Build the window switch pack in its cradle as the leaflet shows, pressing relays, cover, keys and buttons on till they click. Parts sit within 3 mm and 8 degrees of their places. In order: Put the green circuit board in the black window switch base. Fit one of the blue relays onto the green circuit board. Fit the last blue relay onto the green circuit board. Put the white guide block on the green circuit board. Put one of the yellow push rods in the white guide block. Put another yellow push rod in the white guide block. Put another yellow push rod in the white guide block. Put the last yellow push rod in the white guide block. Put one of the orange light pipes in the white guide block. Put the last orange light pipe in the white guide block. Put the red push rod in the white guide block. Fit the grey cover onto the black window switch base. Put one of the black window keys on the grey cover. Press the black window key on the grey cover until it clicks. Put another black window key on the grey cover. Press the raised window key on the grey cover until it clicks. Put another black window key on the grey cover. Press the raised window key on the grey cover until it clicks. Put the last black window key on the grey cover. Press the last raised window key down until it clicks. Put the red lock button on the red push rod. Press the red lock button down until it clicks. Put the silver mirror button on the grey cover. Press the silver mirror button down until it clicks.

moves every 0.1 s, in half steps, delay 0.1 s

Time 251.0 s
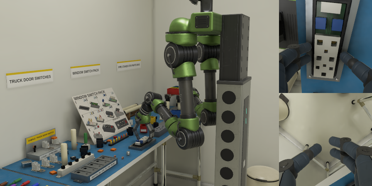C509 R602642772500600500408500460013t500485646i512514647m488515647e604610685 L505634664504600499412504547050t500534646i512468646m488467646e556609586

R500478498 L500480498
R496458497500498500500 L497460493t500496500i500504500m500504500
R481442493502490500500 L484442475500496500500t500488500i500512500m500512500
R462440487504480503500 L469442452500492500500t500487500
R441446480506468503500 L461456441500480500500t500487500i500512500m500512500
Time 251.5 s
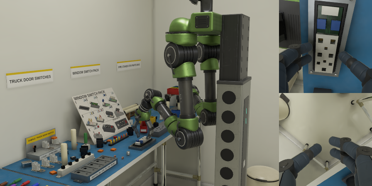C509 R601636772500600500409500458013t500485646i512514647m488515647e604610686 L504628663504600499411504546042t500530646i512471647m488471647e556610588

R427456474505462505500 L460474436500468500500t500498499i500501500m500501500
R421466473505458505500 L453488427498460502500t500495498i500504499m500504499
R419470472505456505500 L445494416498458502500t500496500i500505500m500505500
R417474474505456505500 L439498407498458502500i500505500m500505500
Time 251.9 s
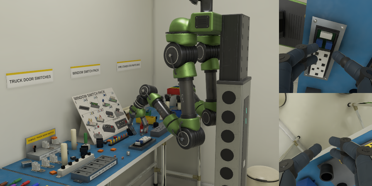C509 R590628769498600503418500442013t500485646i512514647m488515647e607610685 L498622653505600500406504534024t500520645i512480647m488479647e558610589

R415476474505456505500 L435500402498456502500i500504501m500504501
R414478471503456505500 L438500398497456504500t500498499i500502499m500502499
R412482471503456505500 L442500397497456504500t500493497i500505498m500505498
R410484471501456504500 L449500394497458504500t500499500i500501500m500501500
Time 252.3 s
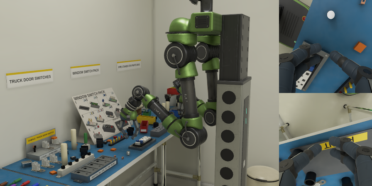C509 R573623763495600505440501420013t500485646i512514647m488515647e610610686 L485622635504600500400504504014t500516646i512485647m488484647e562609592

R408488468501456504500 L455500393498458502500t500501501
R404490466500456502500 L464500390498458502500
R401492463500456502500 L472500388498456502500
R397494458500458502500 L479500385498456502500t500501500
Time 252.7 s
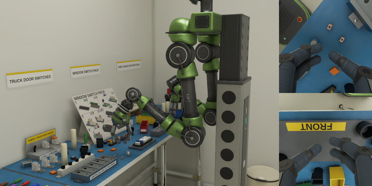C509 R559621759492600505460501408013t500485646i512514647m488515647e610610691 L477622618503600501402503481011t500514645i512486646m488486646e563610597

R394496454500456502500 L485498382497456504500
R391496449500456500500 L492498381497458504500
R388496445498456500500 L496500382498458502500
R387498438498458500500 L497502388498458502500
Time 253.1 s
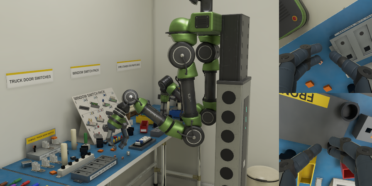C509 R540620751491600502487501401013t500485646i512514647m488515647e604611697 L474622598502600501410502456013t500515645i512486647m488485647e562610602

R387498434498460500500 L497502398498458502500
R390498431498460498500 L497504418498460502500
R395496428498462498500 L498506437498464502500
R398494422498464498500 L499512443498476502500
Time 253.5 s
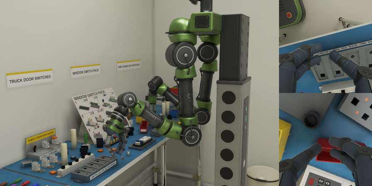C509 R519620740492600500513501401013t500485646i512514647m488515647e593611701 L473622578501600501425501434013t500515645i512486647m488485647e557611604

R400492418498464498500 L499520445
R403490413499466496500 L501530458498496500500
R408488409499466496500 L501534472
R412486406499468496500 L502524488
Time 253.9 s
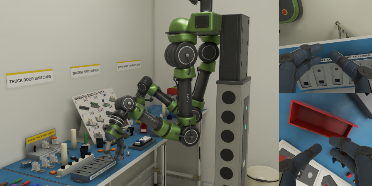C509 R498619724496600498537499407013t500485646i512514647m488515647e580609701 L472626567500600501435501424013t500515645i512486647m488485647e556611605

R417484403499468496500
R422482400499470496500
R424480396499470496500
R429478393499470496500
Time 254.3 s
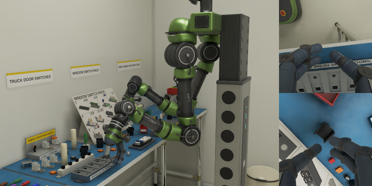C509 R482617707500600497555497417013t500485646i512514647m488515647e566604697 L472629566501600500435500424013t500515645i512486647m488485647e557611605

R435474392499470494500
R442472389501472494500
R446468387501472494500
R450466384501474494500
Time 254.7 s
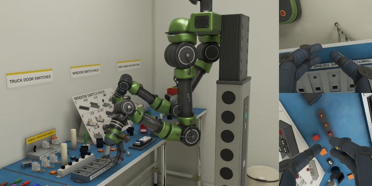C509 R471613690505600497568495427013t500485646i512514647m488515647e553598690 L472629566501600500435500424013t500515645i512486647m488485647e557611605

R456472385501474494500
R465506397501476496500
R472546414501480496500
R483584444498486498500
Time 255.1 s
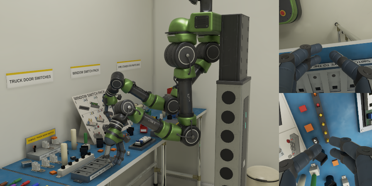C509 R461609667510600500580493440013t500485646i512514647m488515647e544589680 L472629566500600500435500424013t500515645i512486647m488485647e557611605

R493598470 L502498500
R500590490
R502566498
R502536500
